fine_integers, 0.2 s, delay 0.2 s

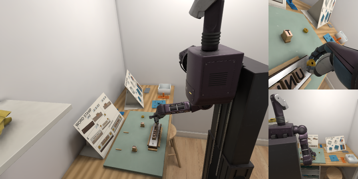R 244 -314 66, 0 0 -100, 16 -99 0, 17, tips 13 24 104, 20 54 105, 5 55 105, -8 36 47, -19 35 43. Base. Camera 324 618 835, 6 -89 -45, -99 -1 -11
24366,-31439,6615,31282,2590,16,1744,1259,2444,10417,1981,5369,10518,503,5527,10493,-818,3626,4692,-1864,3517,4269,0,0,0

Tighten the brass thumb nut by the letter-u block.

24456,-31418,7485,30231,8480,36,2809,1266,1859,10439,2004,5893,10521,501,6105,10517,-826,3569,4644,-1845,3520,4275,-4,2,1
